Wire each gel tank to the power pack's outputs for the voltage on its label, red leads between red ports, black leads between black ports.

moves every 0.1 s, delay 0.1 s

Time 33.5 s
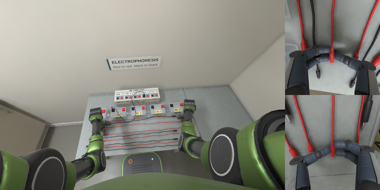C557 R593739330500600502491498600007t500488628i512512631m488512631e564653271 L417739315499600507511507401007t500511625i512487629m488487629e441655251

Rt500502499i500498498m500498498
R499505499i500497499m500497499 L500504500
R499501500502500500500 L500500500502500500500
R499496499503500501500 L500495500504500500500
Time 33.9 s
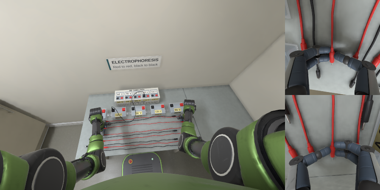C557 R593739330500600502491498600006t500488627i512512629m488512630e563653271 L417739315499600507511507401007t500511626i512487629m488487629e441655251

R499491499504500501500 L500490499506500500500
R499486498504500501500 L500486498506500501500t500498500i500502499m500503499
R500484498505500500500t500503499 L500485498506500501500t500497499
R500486497504500500500t500502500i500499499m500499499 L500486497505500501500
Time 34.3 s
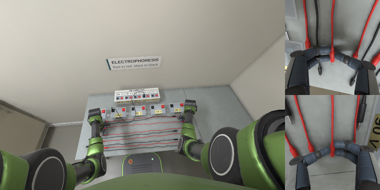C557 R593736329499600506491494599007t500487628i512511630m488511630e562654266 L417736314499599513511513402007t500512628i512488630m488488630e442656245

R500491498503500500500 Lt500497498i500502499
Ri500498499 L500495499
Rm500498499
hold
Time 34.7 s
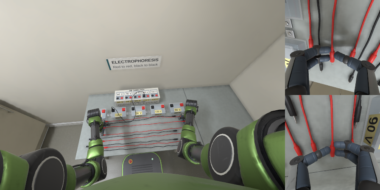C557 R593733329499600510491490599007t500487629i512511630m488511630e561655264 L417733314498599516511517402006t500512627i512488630m488488630e443656242

Lt500497499
hold
R500496495502500500500 L500497495502500500500
R501492490505500501500 L501492489505501500500
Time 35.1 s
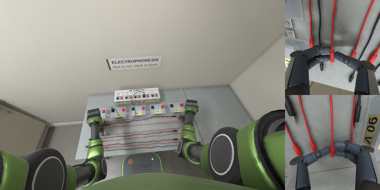C557 R593733329499600510491490599007t500487629i512511630m488511630e561655263 L417733314498599516511517402006t500511627i512488630m488488630e443656242

R500485484508501501500 L503486482508501500500
R500479478511501502500t500503499m500498500 L504479476510502501500
R495473474514502503500 L507473473512500499500
R488469471516503506500 L511468473513498495500
